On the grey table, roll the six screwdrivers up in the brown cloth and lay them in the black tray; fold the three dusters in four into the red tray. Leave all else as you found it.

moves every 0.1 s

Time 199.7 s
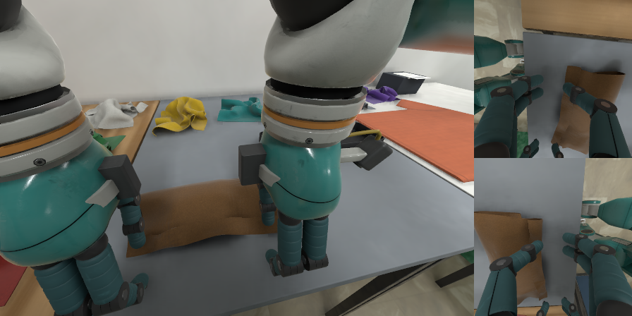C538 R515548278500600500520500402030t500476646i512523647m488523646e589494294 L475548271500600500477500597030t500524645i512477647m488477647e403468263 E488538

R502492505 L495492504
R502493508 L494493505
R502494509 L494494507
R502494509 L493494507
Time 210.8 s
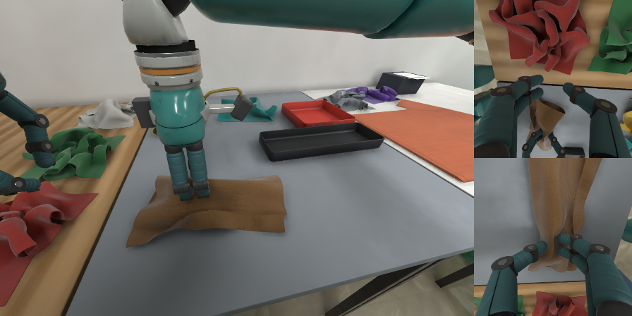C538 R487545297500600500520500402013t500483643i512513645m488513644e562490298 L438533291500600500479500598030t500524645i512477647m488477647e384455243 E488538

R500491500t500506499i500495499m500495500
R500493500t500506498i500494499m500494499
R500495500t500506498i500494499m500494499
R500496500t500498503i500500502m500500502
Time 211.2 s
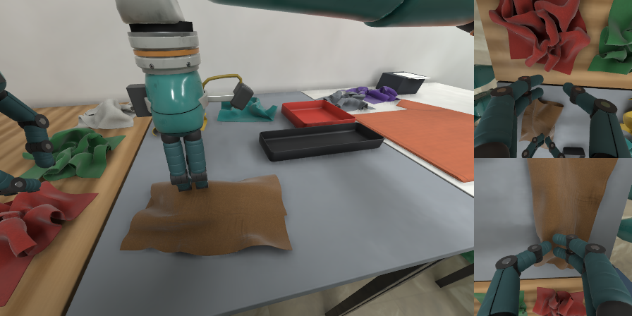C538 R487542297500600500520500402000t500490641i512507644m488506644e562488299 L438533291500600500479500598030t500524645i512477647m488477647e384455243 E488538

Rt500497504i500501503m500501503
Rt500498503i500500502m500500502
R500500500t500502501i500497501m500497501 L500500500
Rt500504500i500496500m500496500
R500500500500501500500t500496500i500508500m500509500
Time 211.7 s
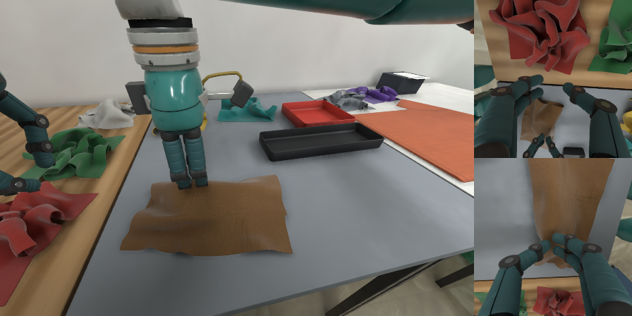C538 R487542297500600500520500402001t500488645i512507647m488506647e562488299 L438533291500600500479500598030t500524645i512477647m488477647e384455243 E488538

R499502499500503500500t500486500i500518500m500518500
R498504498500506500500t500478500i500523500m500521500
R498505497500508500500t500474500i500526500m500523500
R498505497500508500500t500473500i500527500m500527500
